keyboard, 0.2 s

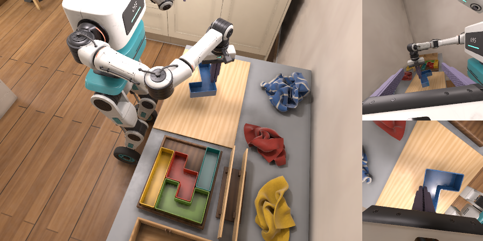R 145 810 709, 0 100 0, -99 0 -12, 3. L 86 601 988, -1 10 -99, -100 7 1, 128. Base. Camera 935, 0 85 52, 100 0 0

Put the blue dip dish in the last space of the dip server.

R> a9 r4 s29 q8 x3
